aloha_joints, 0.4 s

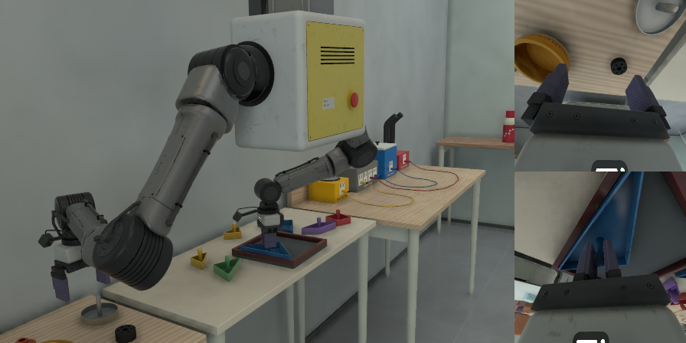R joints 10 50 -55 110 37 -74 1, 306 -278 812, 0 0 -100, 77 -63 0, 15. L joints -7 43 -9 114 41 -95 22, 346 383 905, 0 0 -100, 0 -100 0, 94. Torso joints 495. Base. Camera -602 995 1357, 59 -79 -19, -81 -59 -4
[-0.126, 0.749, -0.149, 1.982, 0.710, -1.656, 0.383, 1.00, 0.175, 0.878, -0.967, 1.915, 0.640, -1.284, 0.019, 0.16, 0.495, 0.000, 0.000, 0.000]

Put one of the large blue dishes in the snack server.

[-0.126, 0.749, -0.149, 1.983, 0.710, -1.657, 0.383, 1.00, 0.174, 0.877, -0.967, 1.910, 0.639, -1.281, 0.017, 0.34, 0.495, 0.000, 0.000, 0.000]
